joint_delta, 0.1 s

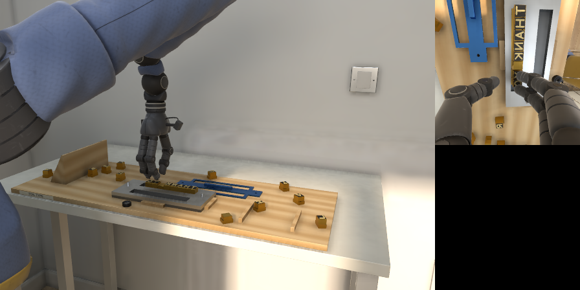R joints 121 22 -124 113 -62 21 -5, 676 -77 76, -6 -4 -100, -100 -3 6, 31, tips 0 -28 176, 15 27 178, -15 25 178. Torso joints 626. Base. Camera -232 -723 447, 87 42 -26, 44 -90 1

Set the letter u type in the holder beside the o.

R515493466477514505270501t500500500i500499500m500501500 B500500500
